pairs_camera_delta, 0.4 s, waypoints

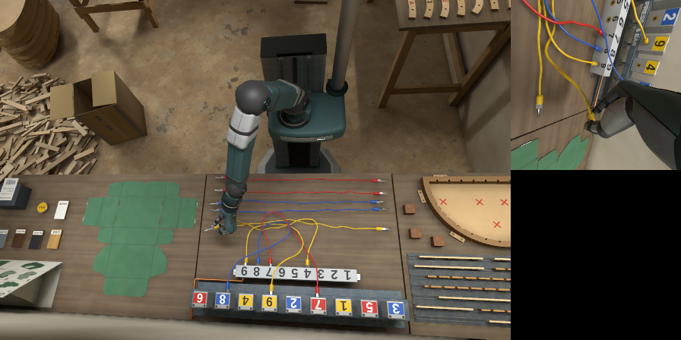R -151 229 1277, -67 34 66, 41 91 -6, 3, tips 14 33 124, 16 57 125, 6 45 63. Base. Camera 1388, -14 -37 -92

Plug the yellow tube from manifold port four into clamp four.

position x=+37 y=+27 z=-34 rotation rx=+5.3 ry=-10.8 rz=-13.2 grip=-3 thumb thumb_x=+1 thumb_y=+11 thumb_z=-3 index index_x=+2 index_y=-10 index_z=-3 middle middle_x=+0 middle_y=+0 middle_z=+0 | base forward=+0 left=+0 turn_left=+0.0
